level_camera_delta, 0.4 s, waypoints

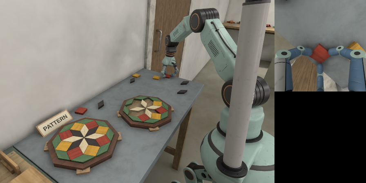R 235 516 1164, 0 100 1, -98 -1 18, 48, tips 0 -32 134, 28 16 133, -28 16 134. Base. Camera 525, 2 49 87, 100 -3 0

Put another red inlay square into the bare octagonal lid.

R500501500500500500484t500502499i495497498m505498498 B500500500
